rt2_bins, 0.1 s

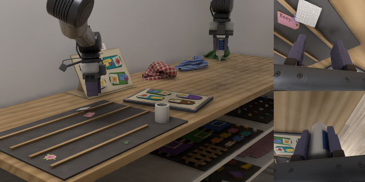R 24 -320 184, 0 0 -100, -92 -39 0, 31. L 270 181 67, -12 6 -99, 52 -85 -11, 51. Base. Camera -656 1204 441, 57 -78 -26, -81 -59 0

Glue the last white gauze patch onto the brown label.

0 128 128 128 128 128 128 179 131 136 123 127 130 119 118 128 128 128
